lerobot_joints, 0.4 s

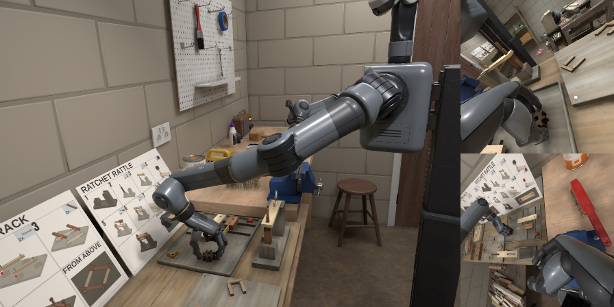R joints 47 65 -63 116 -70 46 -114, 367 31 210, -60 74 -29, 64 23 -73, 23, tips 17 27 123, 25 67 125, 6 67 124, -14 67 121. L joints 41 55 -49 54 96 -102 -144, 477 453 -13, -1 1 -100, 82 57 0, 38, tips 17 -19 124, 26 -74 125, 6 -74 125, -13 -40 67. Torso joints 767. Base. Camera -35 1103 538, 52 -81 -28, -85 -53 -5
{"right_j1.pos": 47.0, "right_j2.pos": 65.5, "right_j3.pos": -63.5, "right_j4.pos": 115.6, "right_j5.pos": -69.9, "right_j6.pos": 46.1, "right_j7.pos": -113.8, "right_grip.pos": 24, "right_thumb_x.pos": 17.1, "right_thumb_y.pos": 27.0, "right_thumb_z.pos": 123.4, "right_index_x.pos": 25.3, "right_index_y.pos": 66.7, "right_index_z.pos": 124.5, "right_middle_x.pos": 5.6, "right_middle_y.pos": 66.9, "right_middle_z.pos": 124.4, "right_ring_x.pos": -14.4, "right_ring_y.pos": 67.0, "right_ring_z.pos": 121.1, "left_j1.pos": 40.8, "left_j2.pos": 54.5, "left_j3.pos": -49.2, "left_j4.pos": 53.7, "left_j5.pos": 95.5, "left_j6.pos": -102.2, "left_j7.pos": -144.3, "left_grip.pos": 40, "left_thumb_x.pos": 16.6, "left_thumb_y.pos": -18.9, "left_thumb_z.pos": 123.5, "left_index_x.pos": 26.0, "left_index_y.pos": -73.7, "left_index_z.pos": 124.9, "left_middle_x.pos": 5.6, "left_middle_y.pos": -73.8, "left_middle_z.pos": 124.7, "left_ring_x.pos": -13.1, "left_ring_y.pos": -40.3, "left_ring_z.pos": 66.7, "t1.pos": 766.7, "forward.pos": 0.0, "left.pos": 0.0, "turn_left.pos": 0.0}

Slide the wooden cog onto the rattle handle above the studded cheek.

{"right_j1.pos": 47.0, "right_j2.pos": 65.5, "right_j3.pos": -63.5, "right_j4.pos": 115.6, "right_j5.pos": -69.9, "right_j6.pos": 46.2, "right_j7.pos": -113.8, "right_grip.pos": 25, "right_thumb_x.pos": 17.1, "right_thumb_y.pos": 27.7, "right_thumb_z.pos": 123.4, "right_index_x.pos": 25.0, "right_index_y.pos": 67.0, "right_index_z.pos": 124.6, "right_middle_x.pos": 5.6, "right_middle_y.pos": 67.0, "right_middle_z.pos": 124.4, "right_ring_x.pos": -14.8, "right_ring_y.pos": 67.6, "right_ring_z.pos": 121.2, "left_j1.pos": 40.8, "left_j2.pos": 54.5, "left_j3.pos": -49.2, "left_j4.pos": 53.7, "left_j5.pos": 95.5, "left_j6.pos": -102.2, "left_j7.pos": -144.3, "left_grip.pos": 26, "left_thumb_x.pos": 16.7, "left_thumb_y.pos": -25.2, "left_thumb_z.pos": 123.1, "left_index_x.pos": 24.8, "left_index_y.pos": -66.0, "left_index_z.pos": 124.9, "left_middle_x.pos": 5.6, "left_middle_y.pos": -67.5, "left_middle_z.pos": 124.7, "left_ring_x.pos": -13.2, "left_ring_y.pos": -40.6, "left_ring_z.pos": 66.4, "t1.pos": 766.7, "forward.pos": 0.0, "left.pos": 0.0, "turn_left.pos": 0.0}
